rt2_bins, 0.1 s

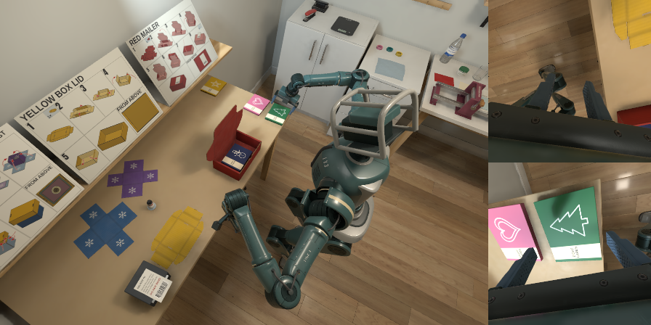R 449 -387 871, 23 0 -97, -97 -3 -23, 110. L 326 383 972, 0 1 -100, 86 -50 -1, 45. Base. Camera 168 716 1957, 22 -51 -83, -88 -48 6

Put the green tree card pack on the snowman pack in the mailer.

0 128 128 122 128 128 128 0 128 128 128 128 128 128 151 128 128 128
